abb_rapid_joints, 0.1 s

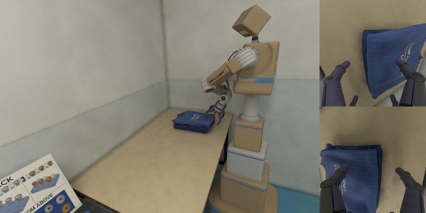R joints 62 -4 -123 95 -78 -56 17, 301 -116 105, 47 -9 -88, -88 -8 -46, 111, tips 0 -64 146, 0 64 146. L joints 56 -10 -115 86 -73 -60 14, 288 26 105, 47 -3 -88, 88 9 46, 111, tips 0 64 146, 0 -64 147. Torso joints 682. Base. Camera -150 1311 692, 58 -76 -31, -81 -58 -9
T_ROB_R: MoveAbsJ [62.1,-3.6,-122.7,94.9,-78.3,-56.4,17.2], vmax, fine, tool0;
T_ROB_R: g_MoveTo 111.1;
T_ROB_R: Set_thumb [0.0,-63.9,146.0];
T_ROB_R: Set_index [0.0,63.8,146.3];
T_ROB_L: MoveAbsJ [56.0,-9.6,-114.7,86.1,-72.8,-60.2,14.2], vmax, fine, tool0;
T_ROB_L: g_MoveTo 111.0;
T_ROB_L: Set_thumb [0.0,63.9,145.9];
T_ROB_L: Set_index [0.0,-63.7,146.9];
Set_torso [682.0];
Set_base [0.0,0.0,0.0];

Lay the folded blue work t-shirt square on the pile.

T_ROB_R: MoveAbsJ [65.3,-3.9,-123.2,98.7,-79.8,-53.3,20.5], vmax, fine, tool0;
T_ROB_R: g_MoveTo 111.2;
T_ROB_R: Set_thumb [0.0,-64.6,146.0];
T_ROB_R: Set_index [0.0,64.2,146.4];
T_ROB_L: MoveAbsJ [56.9,-8.5,-111.8,89.6,-78.2,-59.1,17.7], vmax, fine, tool0;
T_ROB_L: g_MoveTo 110.9;
T_ROB_L: Set_index [0.0,-64.0,146.9];
Set_base [0.0,-0.1,0.0];
